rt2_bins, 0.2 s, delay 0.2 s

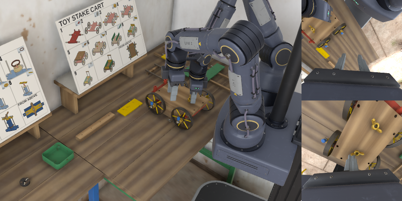R 310 -10 911, 0 -1 -100, 41 -91 0, 0. L 335 179 1066, 1 0 -100, -59 81 0, 38. Base. Camera -66 1248 1967, 32 -70 -64, -89 -45 6

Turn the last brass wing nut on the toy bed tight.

0 139 116 128 129 128 155 255 128 128 128 128 128 128 167 128 128 128
